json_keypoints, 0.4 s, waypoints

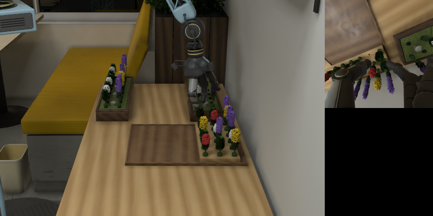R 700 -396 128, 7 -11 -99, 83 55 0, 40, tips 0 -33 176, 30 125 157, 0 30 178, -30 123 159. Base. Camera -223 -1707 780, 46 80 -39, 87 -50 0
{"arm": {"points": [692.1, -382.5, 247.4, 675.5, -412.3, 128.5, 725.5, -379.1, 128.3], "thumb": [0.0, -33.0, 175.8], "index": [30.3, 124.5, 156.9], "middle": [0.0, 30.3, 178.3], "ring": [-30.3, 122.6, 158.9]}, "base": [0.0, 0.0, 0.000]}

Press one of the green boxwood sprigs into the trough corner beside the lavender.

{"arm": {"points": [693.8, -382.1, 235.6, 677.1, -411.9, 116.7, 727.3, -378.6, 116.5], "thumb": [0.0, -33.1, 175.7], "index": [30.3, 124.6, 156.8], "middle": [0.0, 30.3, 178.2], "ring": [-30.3, 126.1, 155.5]}, "base": [0.3, 0.0, 0.001]}
